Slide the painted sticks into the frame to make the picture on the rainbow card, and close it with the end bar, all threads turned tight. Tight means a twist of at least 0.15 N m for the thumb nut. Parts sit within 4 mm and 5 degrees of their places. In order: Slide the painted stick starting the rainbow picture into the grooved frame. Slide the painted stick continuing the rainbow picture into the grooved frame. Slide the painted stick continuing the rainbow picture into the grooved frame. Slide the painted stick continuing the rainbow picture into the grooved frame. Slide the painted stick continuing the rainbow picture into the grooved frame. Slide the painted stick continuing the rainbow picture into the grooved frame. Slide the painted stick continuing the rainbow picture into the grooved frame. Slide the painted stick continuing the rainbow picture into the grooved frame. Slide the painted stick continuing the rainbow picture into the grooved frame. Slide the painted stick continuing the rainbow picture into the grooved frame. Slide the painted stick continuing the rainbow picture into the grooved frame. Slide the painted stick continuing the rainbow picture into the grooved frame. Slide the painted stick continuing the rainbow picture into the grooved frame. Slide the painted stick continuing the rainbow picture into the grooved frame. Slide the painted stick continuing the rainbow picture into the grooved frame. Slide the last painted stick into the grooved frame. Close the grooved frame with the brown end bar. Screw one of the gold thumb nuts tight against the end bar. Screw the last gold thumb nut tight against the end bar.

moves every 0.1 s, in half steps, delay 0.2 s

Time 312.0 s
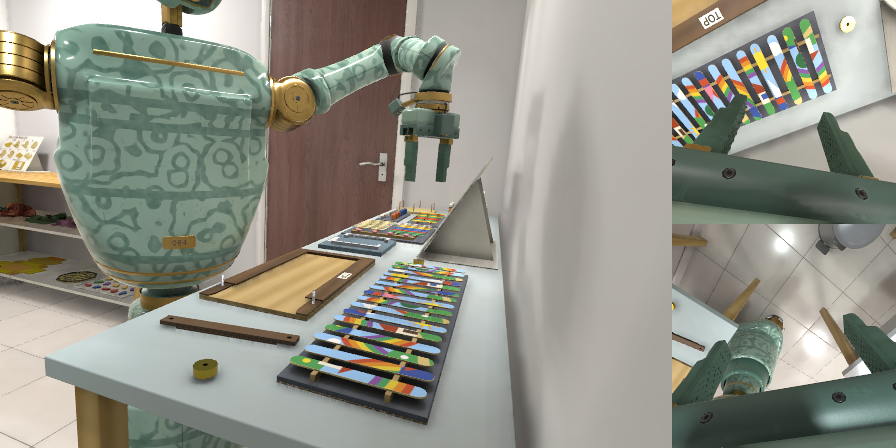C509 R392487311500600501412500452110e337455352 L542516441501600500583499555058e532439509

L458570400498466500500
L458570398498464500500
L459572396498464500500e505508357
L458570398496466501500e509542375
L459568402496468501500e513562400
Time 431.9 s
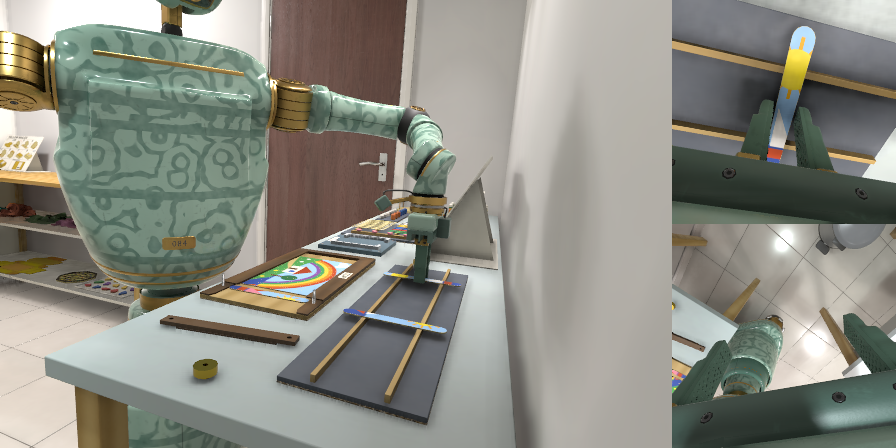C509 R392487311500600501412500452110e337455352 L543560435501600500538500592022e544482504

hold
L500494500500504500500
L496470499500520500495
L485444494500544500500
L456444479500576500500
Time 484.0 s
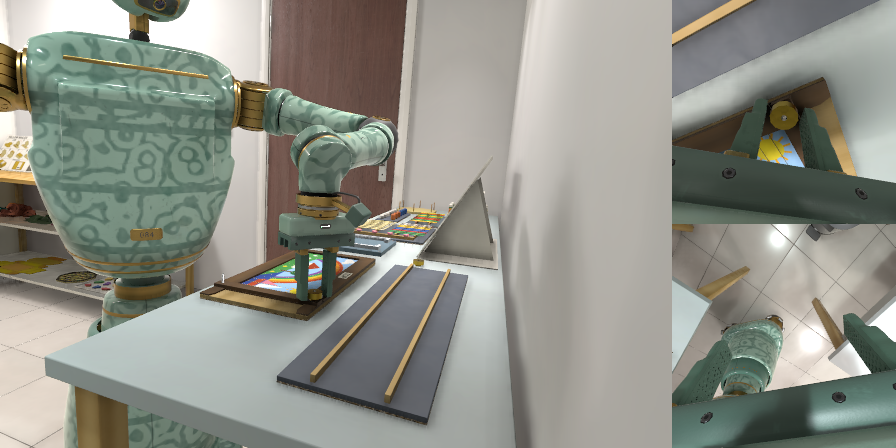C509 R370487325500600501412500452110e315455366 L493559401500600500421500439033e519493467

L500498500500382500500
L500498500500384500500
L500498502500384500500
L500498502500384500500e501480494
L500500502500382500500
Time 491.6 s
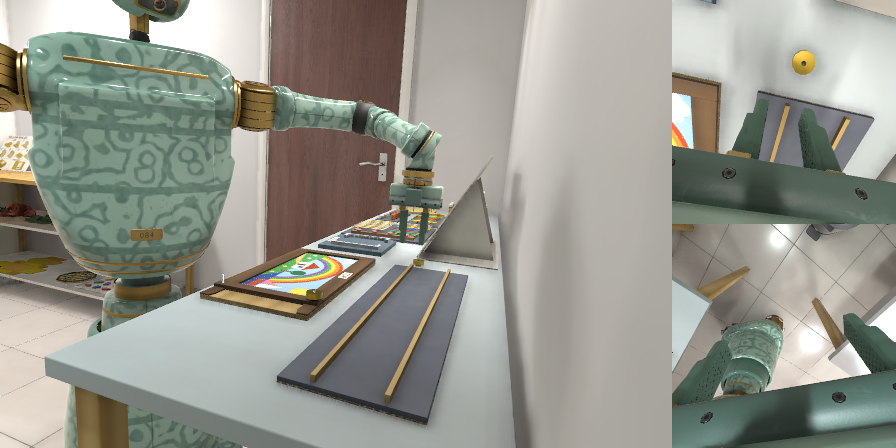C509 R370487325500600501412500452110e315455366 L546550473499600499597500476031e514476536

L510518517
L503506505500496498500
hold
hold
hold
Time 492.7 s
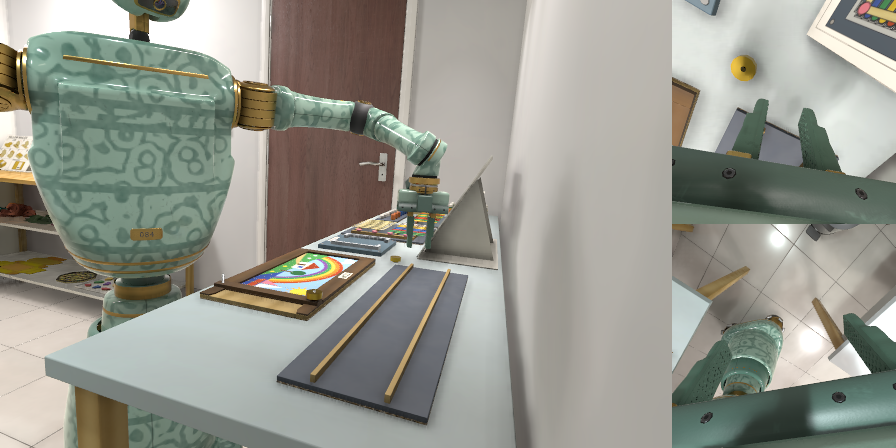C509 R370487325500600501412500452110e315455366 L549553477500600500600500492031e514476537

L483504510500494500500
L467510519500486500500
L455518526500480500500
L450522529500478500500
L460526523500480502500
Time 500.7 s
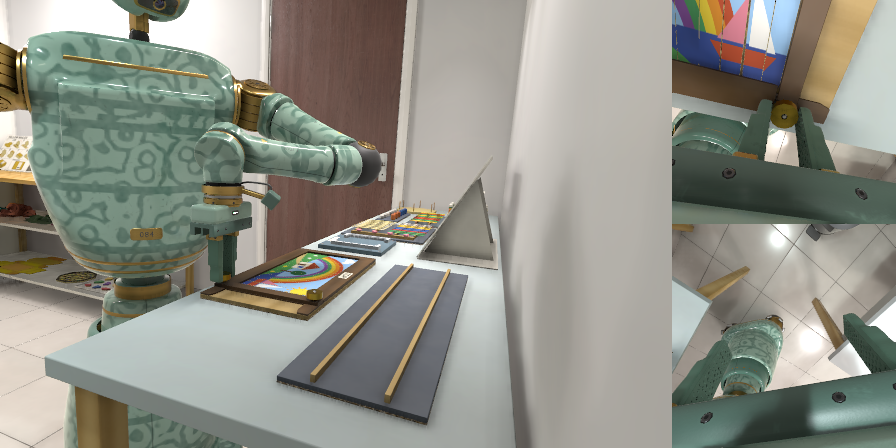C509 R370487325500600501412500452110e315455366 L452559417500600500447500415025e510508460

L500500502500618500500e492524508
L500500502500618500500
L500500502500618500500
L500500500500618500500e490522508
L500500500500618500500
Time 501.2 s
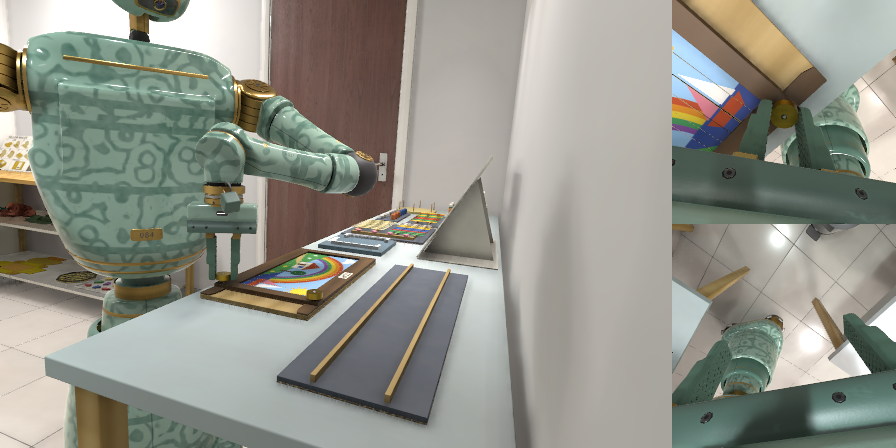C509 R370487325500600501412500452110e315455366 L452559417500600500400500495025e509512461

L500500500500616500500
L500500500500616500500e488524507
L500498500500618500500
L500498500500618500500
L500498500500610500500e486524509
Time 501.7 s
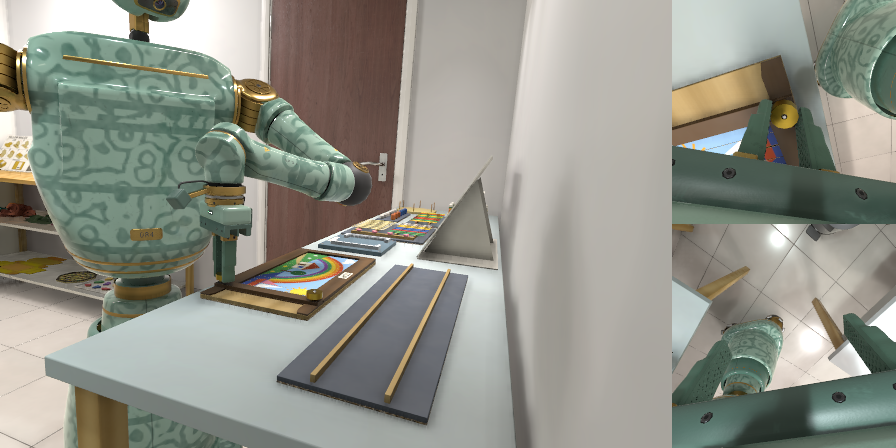C509 R370487325500600501412500452110e315455366 L452559417500600500456500590025e505519463

L500498500500570500500
L500498500500528500500
hold
hold
L498498501500500500510
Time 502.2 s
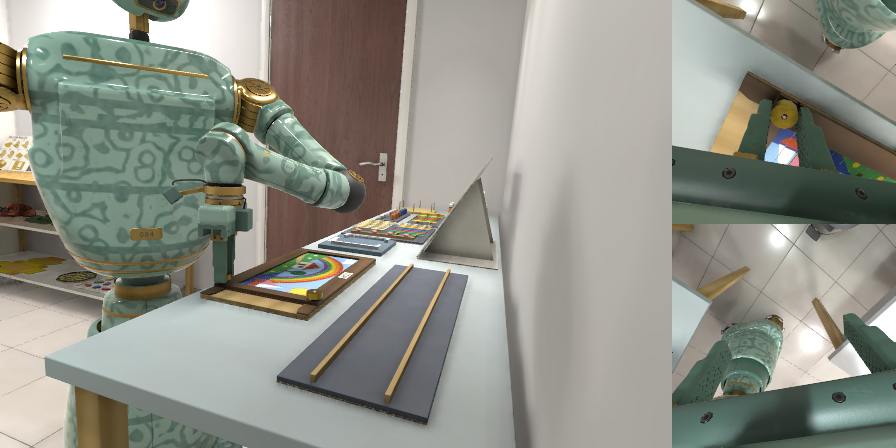C509 R370487325500600501412500452110e315455366 L452559417500600501508499600025e503522465

L498496501500492500508
L498496501500452500500
L500498500500410500500
L500500500500388500500
L500500502500382500500e512480494
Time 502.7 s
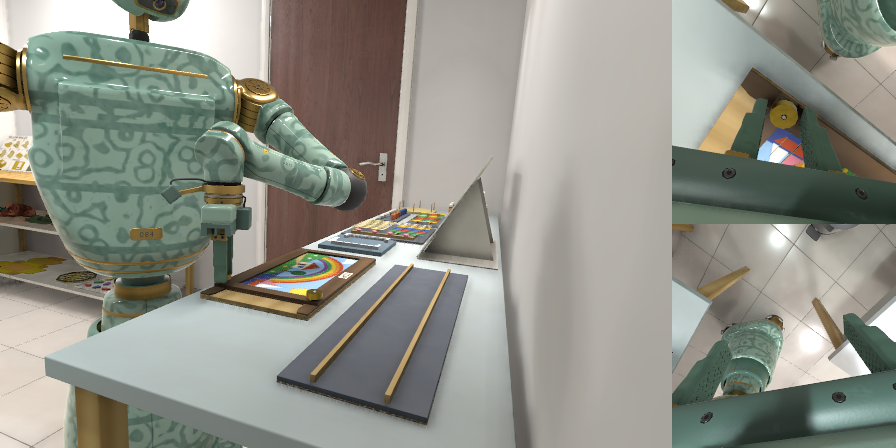C509 R370487325500600501412500452110e315455366 L452559417501600500485500599033e504521464

L500500502500382500500
L500498502500382500500
L500498500500382500500e510480494
L500498500500384500500
L500500500500384500500
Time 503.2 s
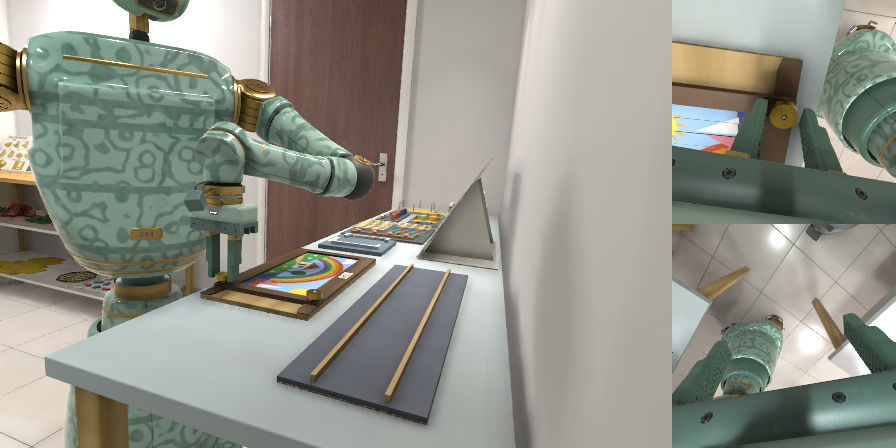C509 R370487325500600501412500452110e315455366 L452559417501600500407500536033e507514462

L500500502500382500500
L500498502500382500500e507484496
L500498502500382500500
L500500502500382500500
L500498500500382500500
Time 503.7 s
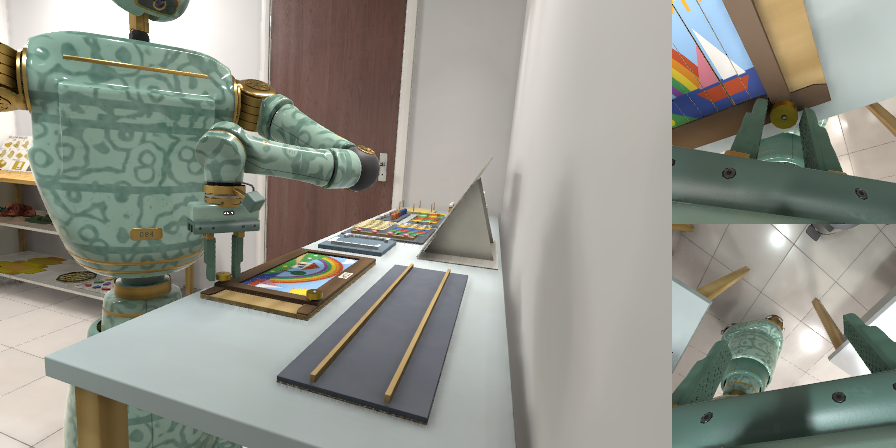C509 R370487325500600501412500452110e315455366 L452559417500600500431500428033e510508460

L500498500500384500500e504484493
L500498500500384500500
L500500502500382500500
L500498500500382500500
L500500500500382500500e501486494
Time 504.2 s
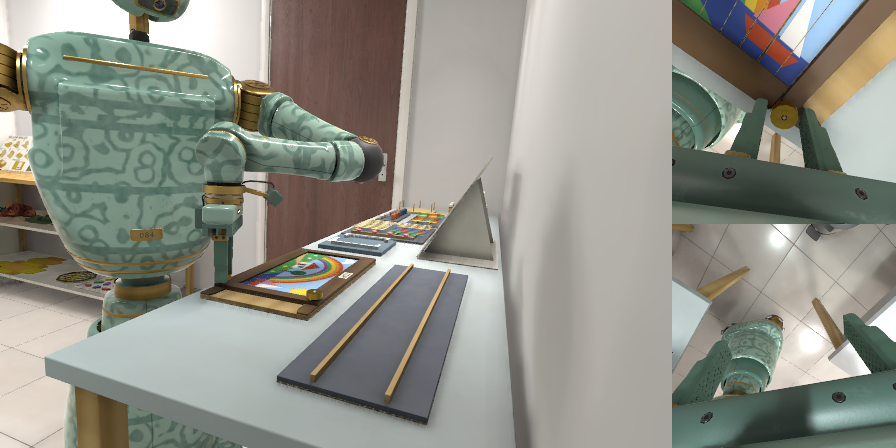C509 R370487325500600501412500452110e315455366 L452559417500600500529500404033e511503458

L500500502502382500500
L500498502500384500500
L500498500500384500500
L498498500500382500500e501488496
L500500502500390500500
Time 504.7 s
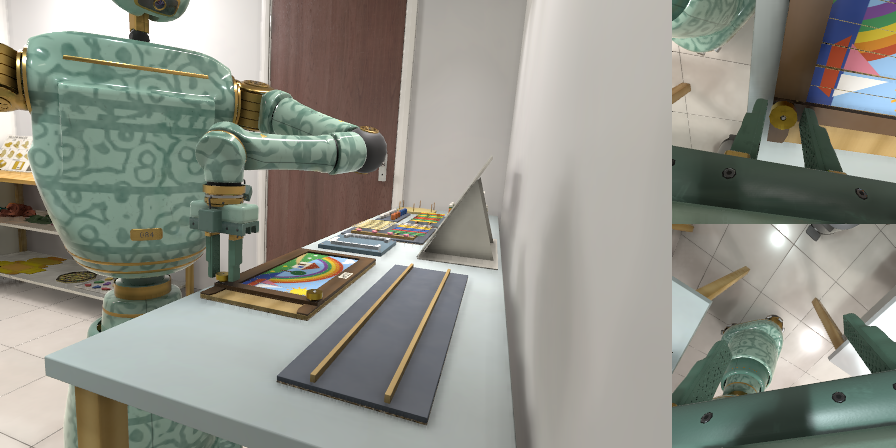C509 R370487325500600501412500452110e315455366 L452559416501600500598499479033e512498456

L500500502500430500500
L500500500500472502500
hold
hold
L500498502500502500483
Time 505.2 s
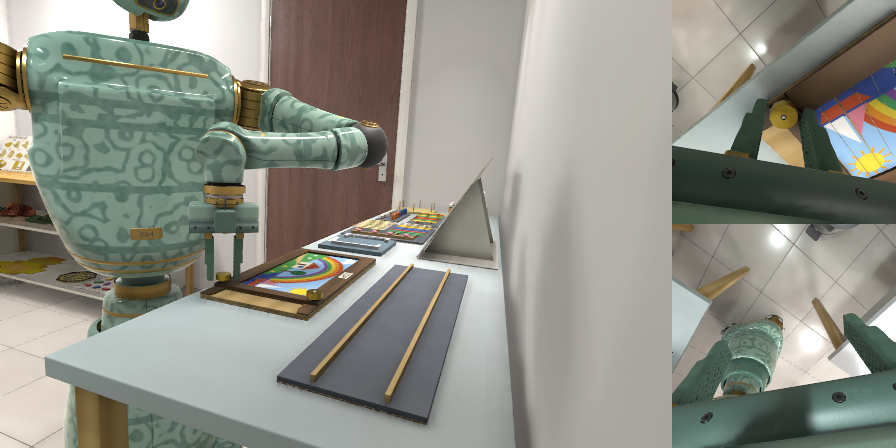C509 R370487325500600501412500452110e315455366 L452559416500600500595500532033e512497456

hold
L500500502
hold
L500500502500508500500
L500500502500548500500
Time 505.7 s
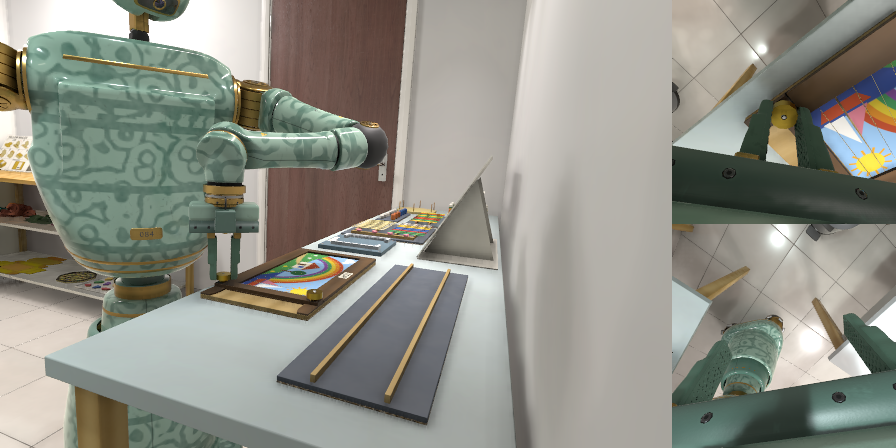C509 R370487325500600501412500452110e315455366 L452559416500600500595500531023e512497456

L500500502500590500490
L500500502500612500500
L500500502500616500500e497520503
L500500502500618500500
L500500500500618500500
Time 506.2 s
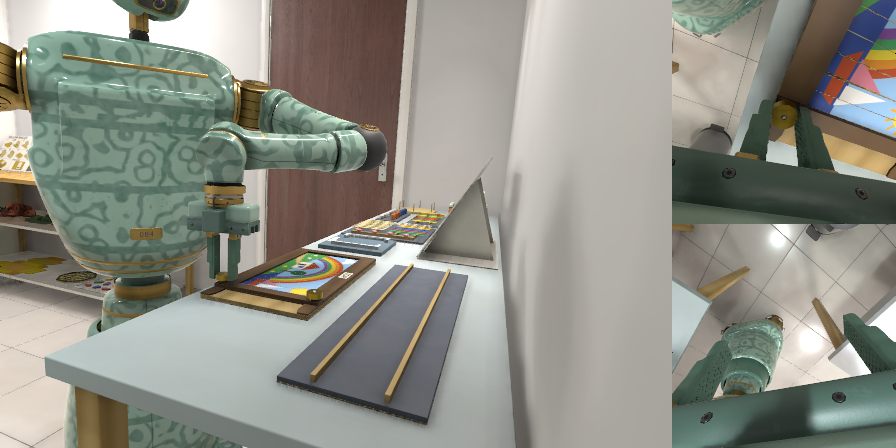C509 R370487325500600501412500452110e315455366 L452559416500600500591500458023e512500457

L500500500498618500500
L500500500498618500500e494522509
L500500500500618500500
L500500500500618500500
L500500500500618500500
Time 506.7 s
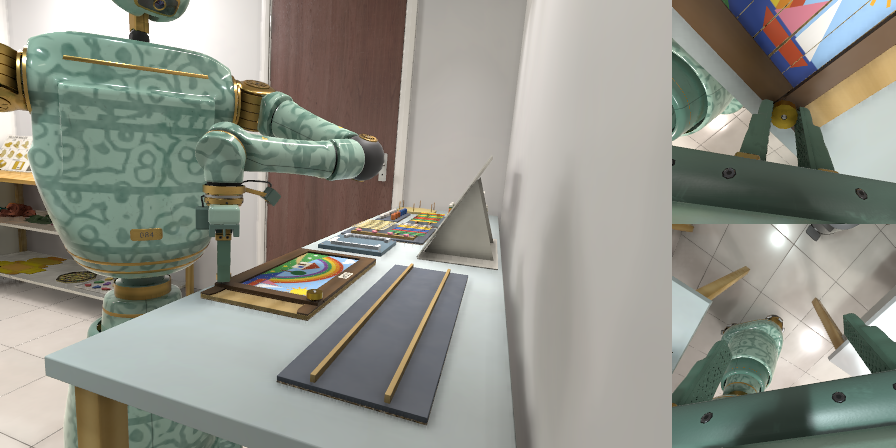C509 R370487325500600501412500452110e315455366 L452559417500600500518500402023e511503458

L500500500500616500500e494522509
L500500500500616500500
L500500500500618502500
L498500501500618502500
L498500501500618500500e492524506
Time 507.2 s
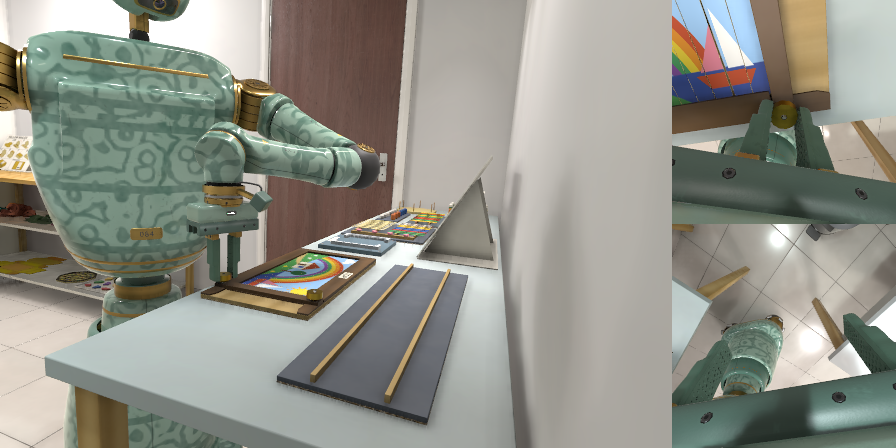C509 R370487325500600501412500452110e315455366 L452559417500600500417501445023e509509460

L498500500500618500500
L498500500500618502500
L498500500500618502500
L500500502500618502500e489526510
L498500501500616502500
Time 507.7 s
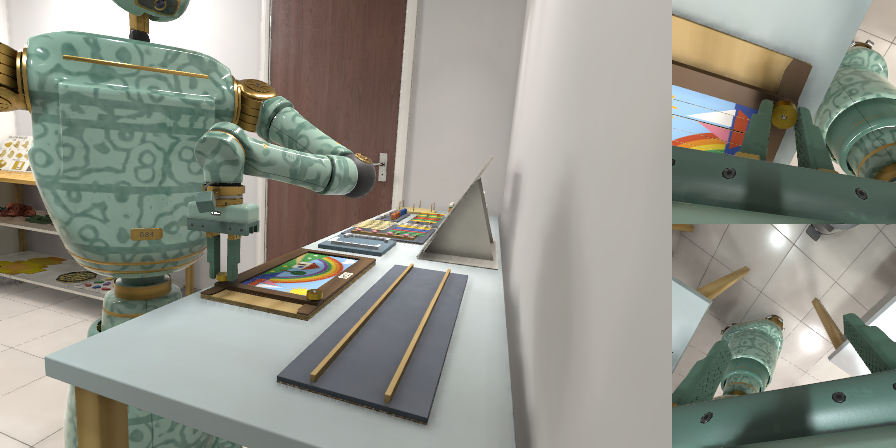C509 R370487325500600501412500452110e315455366 L452559417501600501412500547023e507514462

L498500501500616502500
L498500501500618502500e486526509
L498500501500610502500
L498500501500570500500
L498500501500528500500
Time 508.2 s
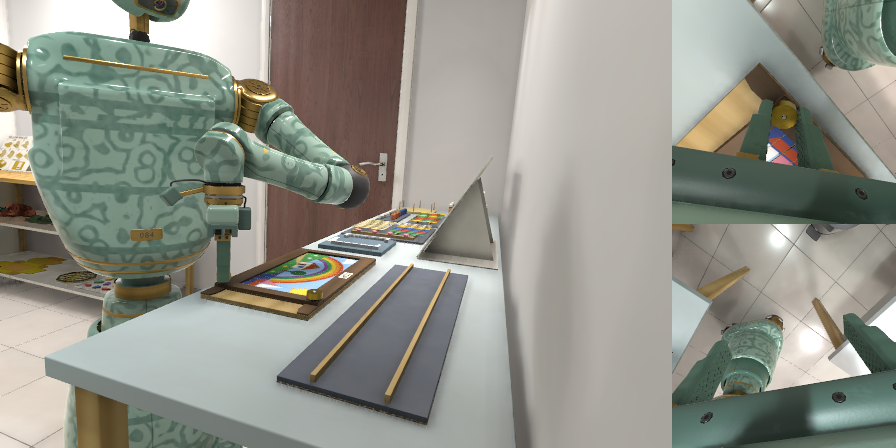C509 R370487325500600501412500452110e315455366 L452559417501600500487500599023e505519463

hold
hold
L500500502500498500510
hold
L500498500
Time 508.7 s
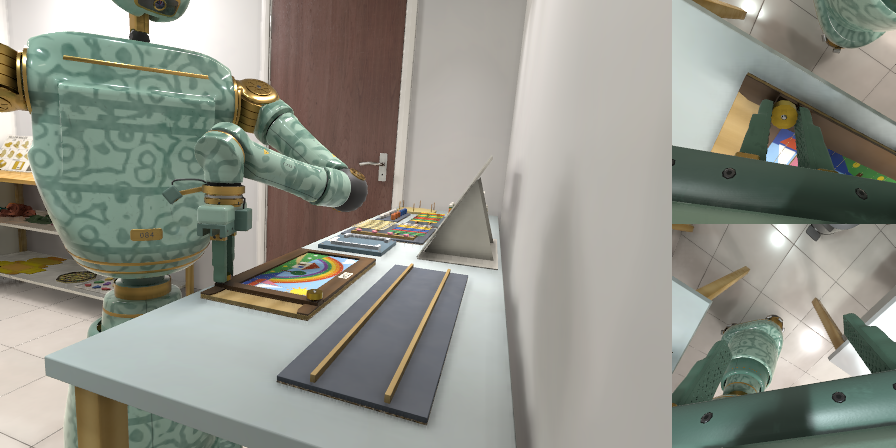C509 R370487325500600501412500452110e315455366 L452559417501600500508500600024e504521464

L500498500
L500498500500492500500
L500500502500452500500
L500500502500410500500e509486498
L500498500500388500500
L500498500500382500500
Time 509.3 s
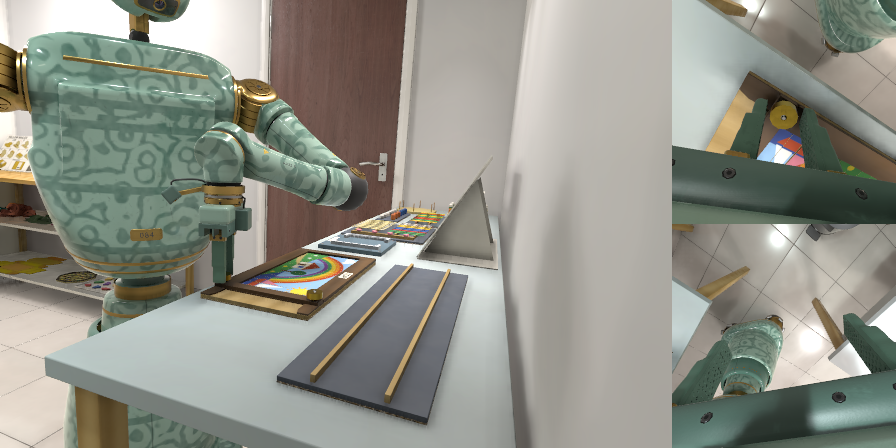C509 R370487325500600501412500452110e315455366 L452559417501600500485500599033e505519463

L500498500500380500500e512478494
L500500502500382500500
L500500502500382500500
L500498500500382500500
L500498500498382500500e507484496
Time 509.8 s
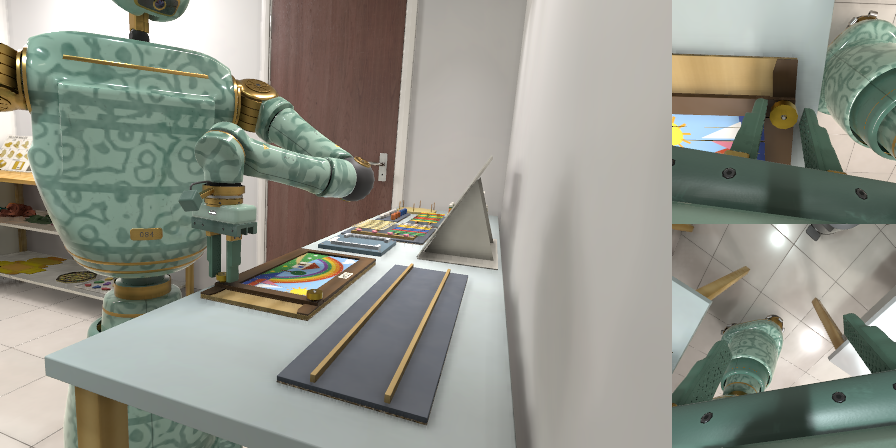C509 R370487325500600501412500452110e315455366 L452559417501600501406500535033e508513461

L500498500500382500500
L500500502500382500500
L500498500500382500500
L500500502500382500500e505486495
L500498502500382500500
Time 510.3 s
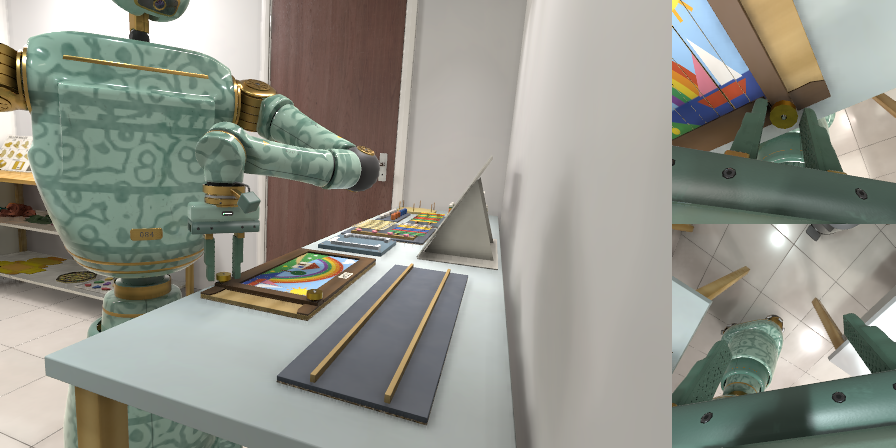C509 R370487325500600501412500452110e315455366 L452559417500600500424500435033e510508460

L500498502500382500500
L500498500500382500500
L500500500500382500500e503486495
L500500500502382500500
L500500502502382500500
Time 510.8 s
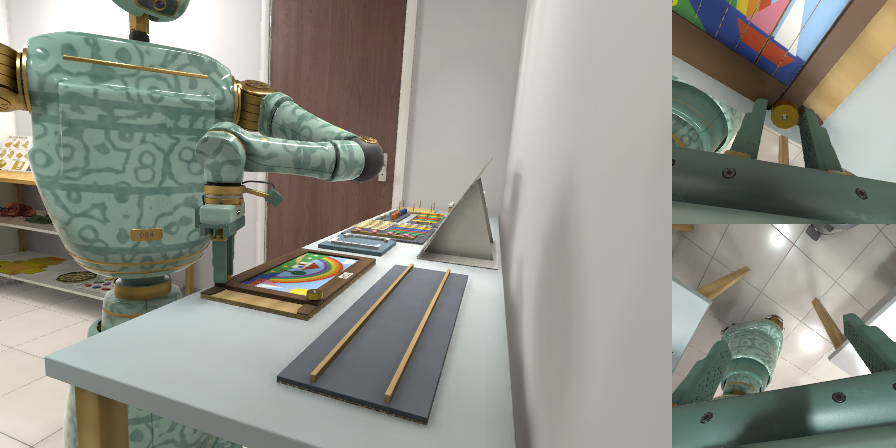C509 R370487325500600501412500452110e315455366 L452559417500600500521500402033e511503458

L500498502500382500500
L500498502500382500500e502488499
L500498500500390500500
L500500500500428500500
hold
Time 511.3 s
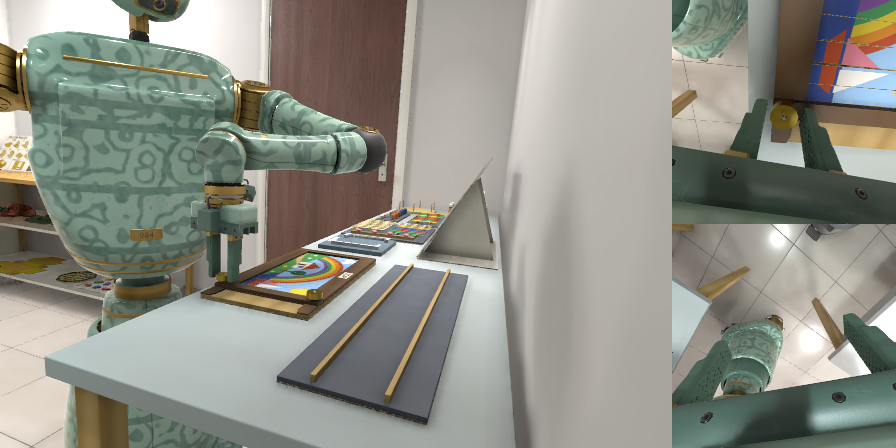C509 R370487325500600501412500452110e315455366 L452559417500600500592500461033e512500457

hold
hold
L498498501500500500483
L498500501
hold
hold
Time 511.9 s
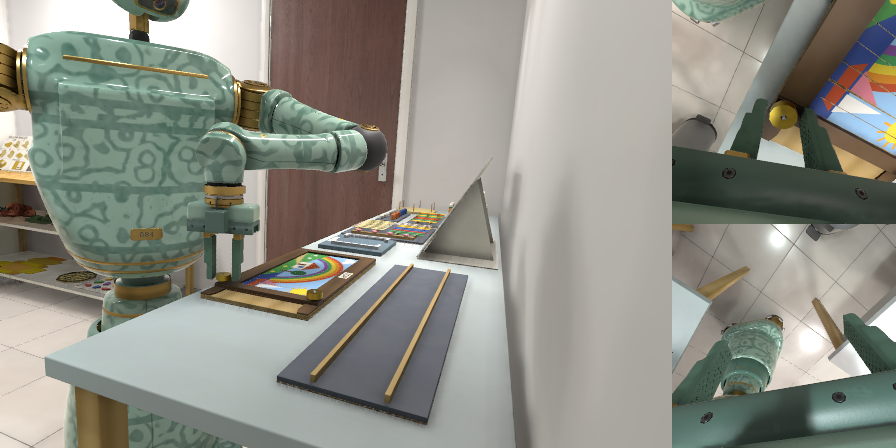C509 R370487325500600501412500452110e315455366 L452559417500600500600500492033e512498456

hold
hold
hold
hold
L500498500500526500500
L500500500500572500490
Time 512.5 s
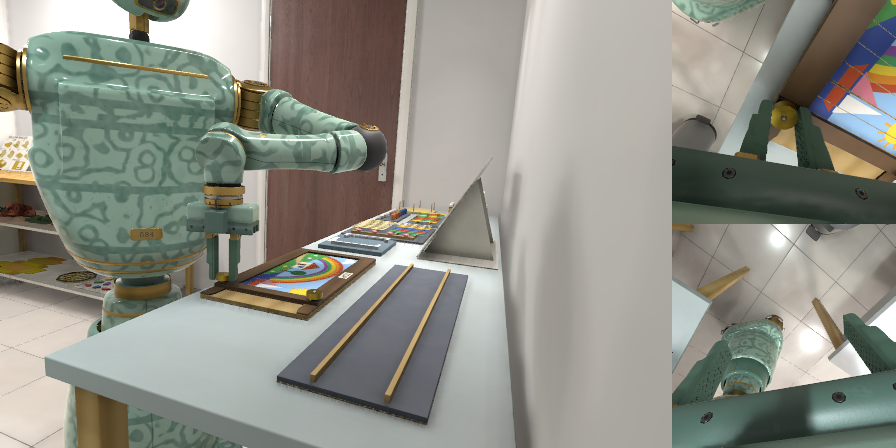C509 R370487325500600501412500452110e315455366 L452559417500600500600500492023e512499456

L500500500500604500500
L500500500500616500500e498520508
L500500500500618500500
L500500500500618500500
L500500502500618500500
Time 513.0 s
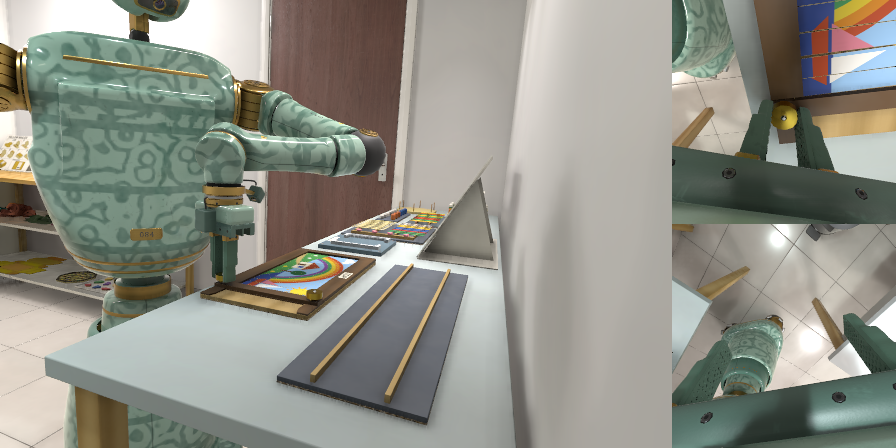C509 R370487325500600501412500452110e315455366 L452559417501600500567500426023e512501457

L500500502500618500500e496522509
L500500502500620500500
L498500501500620500500
L498500501500618500500
L500498502500618500500e494522507
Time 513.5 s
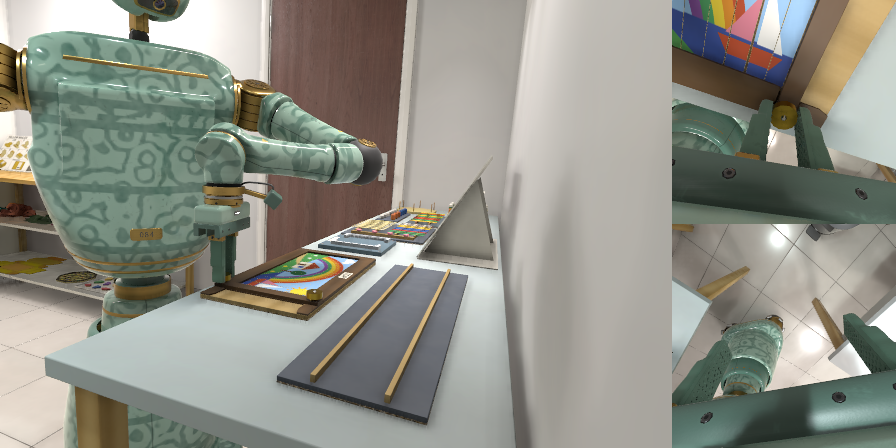C509 R370487325500600501412500452110e315455366 L452559417501600500457500410023e510507459

L500498502500618500500
L500498500500618500500
L500498500500618500500
L500498500500618500500e490522508
L500500502500618500500
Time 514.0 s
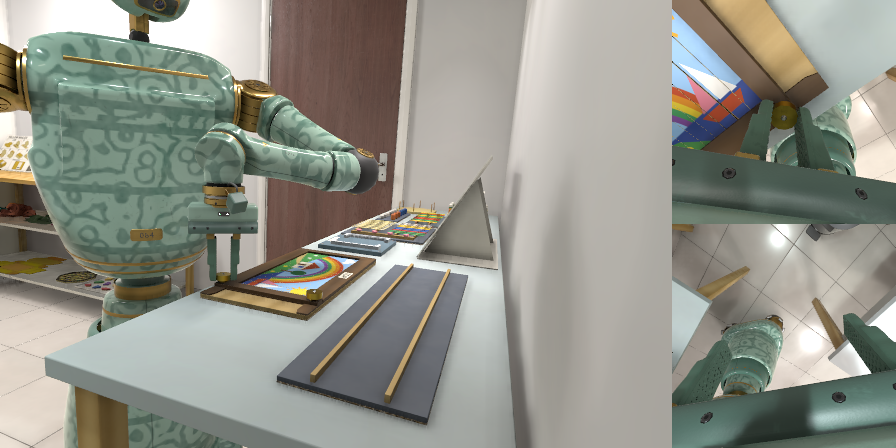C509 R370487325500600501412500452110e315455366 L452559417501600500401501483023e509511460

L500500502500618500500
L500498502500618500500
L500498502500620500500e488524507
L500498500500620500500
L500498500500618500500
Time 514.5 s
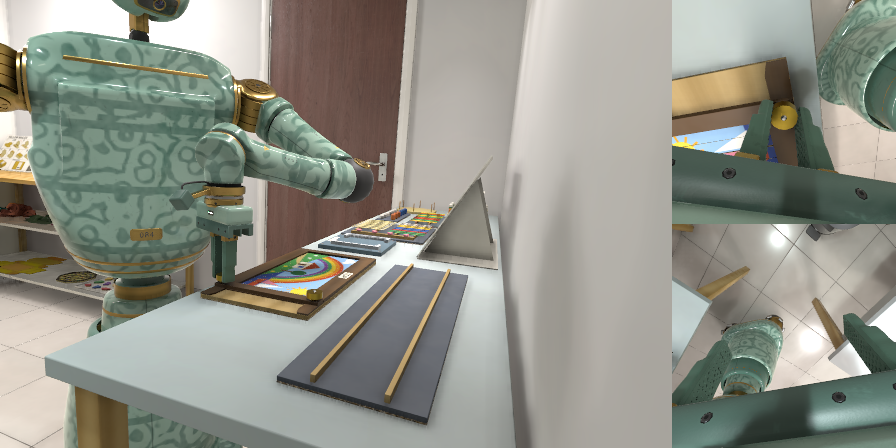C509 R370487325500600501412500452110e315455366 L452559417500600500438500578023e507516462

L500498500500592500500
L500498502500548500500
hold
hold
hold
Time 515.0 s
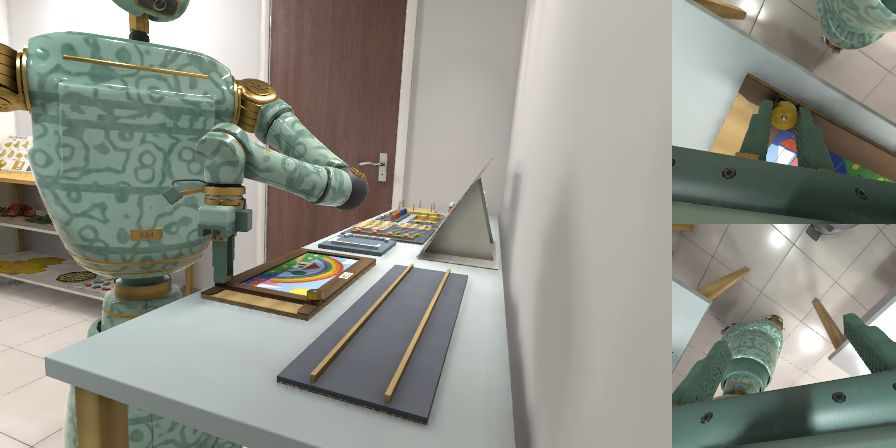C509 R370487325500600501412500452110e315455366 L452559417500600500508500600023e504520464

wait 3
L498498501
hold
hold
L500498502500500500510
L500496502500492500500
L500496502500452500500e502494499
L500498500500410500500
L500500500500388500500
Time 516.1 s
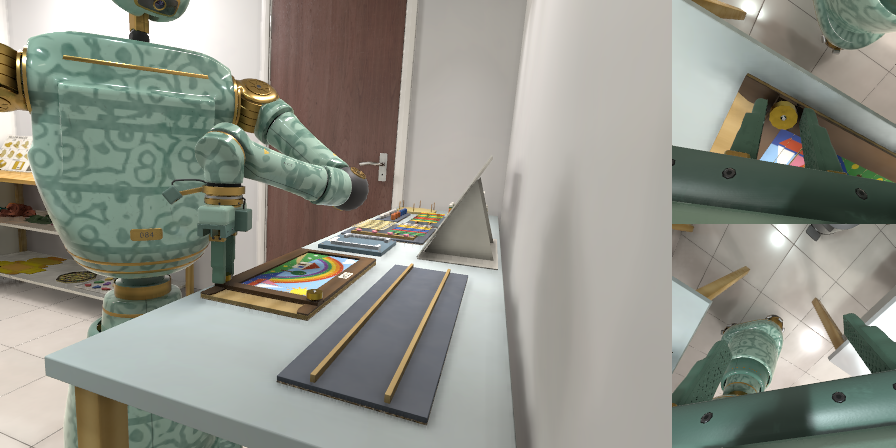C509 R370487325500600501412500452110e315455366 L452559417500600500506500600033e505520464

L500500500500384500500
L500500502500384500500e510480494
L500500502500384500500
L500498500500384500500
L500498500500384500500e508482494
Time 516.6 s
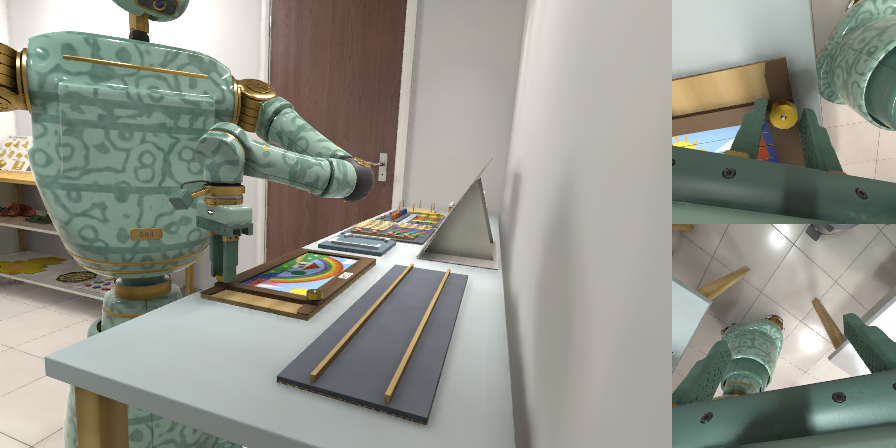C509 R370487325500600501412500452110e315455366 L452559417500600500423500564033e507515462

L500498502500382500500
L500500502500384500500
L500500502500384500500
L500498500500384500500e505484495
L500498500500384500500
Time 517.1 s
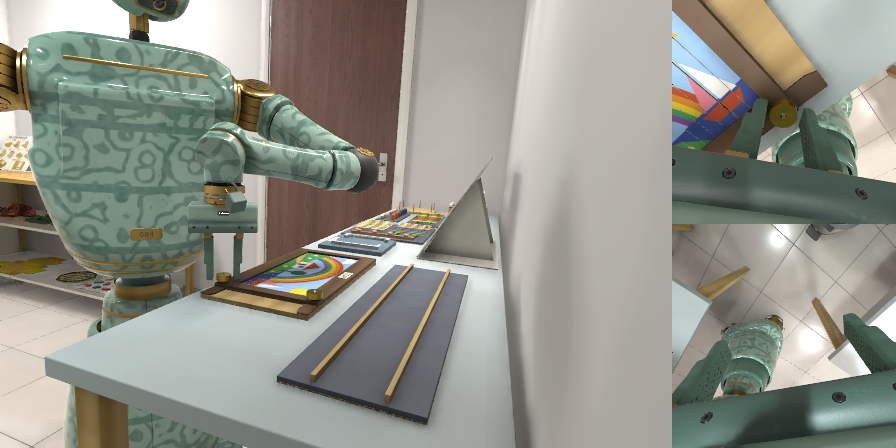C509 R370487325500600501412500452110e315455366 L452559417500600500406500465033e509510460

L500500500500384500500
L500500502500382500500
L500498502500382500500e505486495
L500498502500384500500
L500498500500384500500
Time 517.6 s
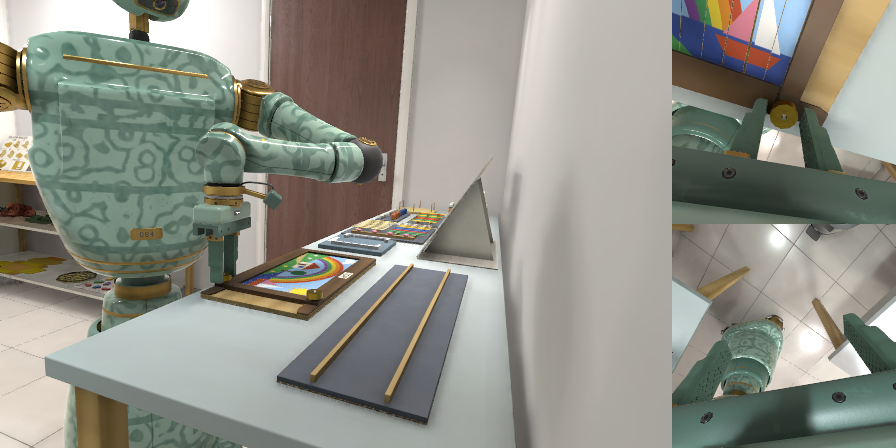C509 R370487325500600501412500452110e315455366 L452559417501600500495500400033e511504459

L500498500500384500500
L500500500500384500500
L500500502500384500500e503488497
L500498500500382502500
L500498502500382502500
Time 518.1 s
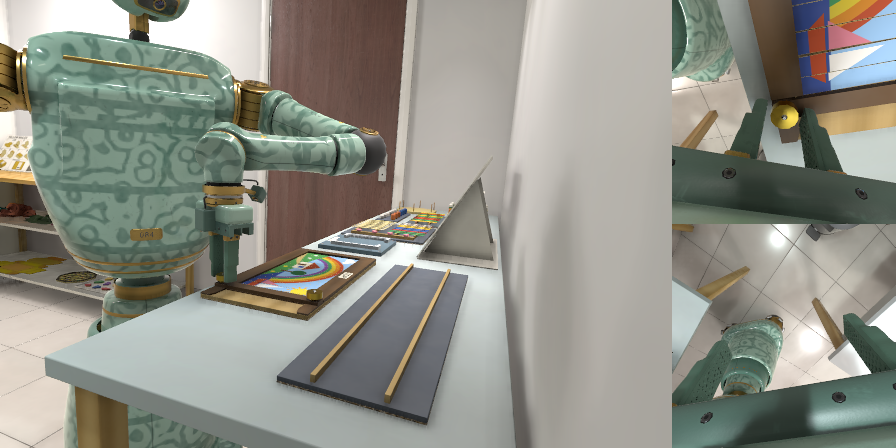C509 R370487325500600501412500452110e315455366 L452559417501600500584499446033e512499457

L500498500500384500500
L500500502500384500500e499488494
L498500501500392500500
L500500502500430500500
L500498500
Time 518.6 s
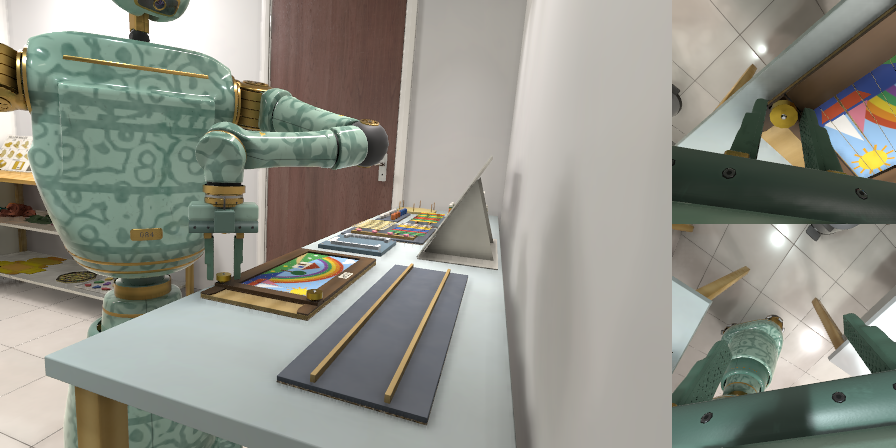C509 R370487325500600501412500452110e315455366 L452559417501600500593500538033e512496456

hold
hold
L500500500500500500483
hold
hold
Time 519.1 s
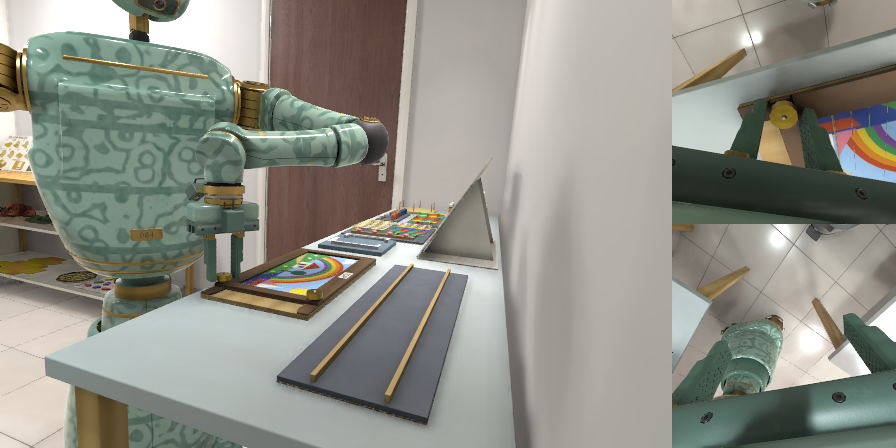C509 R370487325500600501412500452110e315455366 L452559417501600500577500564033e512495455

hold
L500500502500526500500
L500500502500570500490
L500500502500602500500
L500500502500614500500e498520508
L500500502500618500500
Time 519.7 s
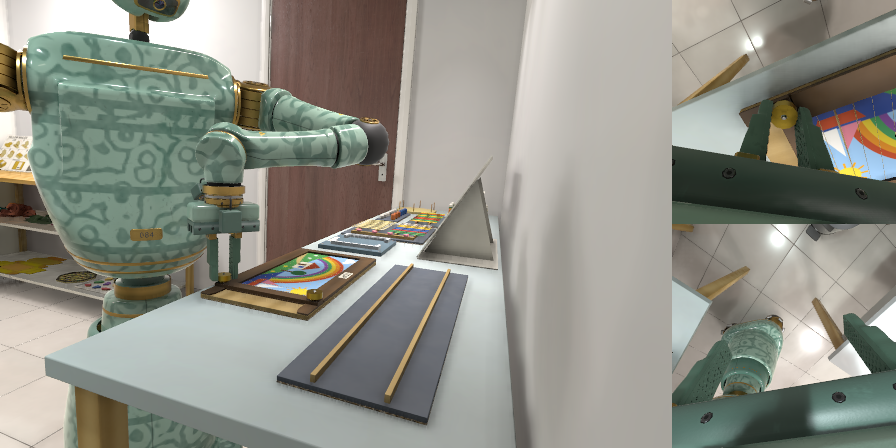C509 R370487325500600501412500452110e315455366 L452559417501600500593500537023e512496456

L500500502500618500500
L500500502500616500500
L500500502500616500500e496520507
L500500502500616500500
L500500500500616500500
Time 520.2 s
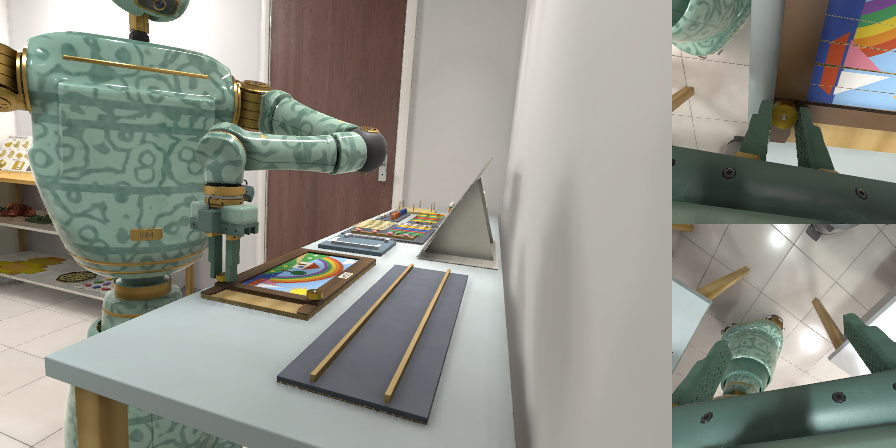C509 R370487325500600501412500452110e315455366 L452559417500600500584499446023e512500457

L500500500500616500500
L500500500500618500500e495520505
L500500502500618500500
L500500502500616500500
L500500502500616500500e492520506
